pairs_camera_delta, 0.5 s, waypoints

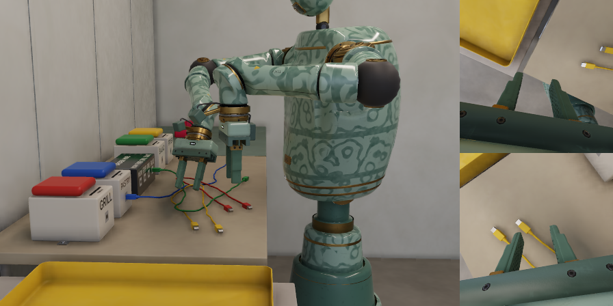R -111 83 1401, -20 94 -29, -92 -7 40, 42. L 8 48 1161, 0 98 18, -20 -18 96, 42. Base. Camera 443, 0 -98 -18

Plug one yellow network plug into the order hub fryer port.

R: position x=+75 y=+43 z=-43 rotation rx=-0.7 ry=-34.9 rz=-6.4 | L: position x=+0 y=+0 z=+0 | base forward=+0 left=+0 turn_left=+0.0
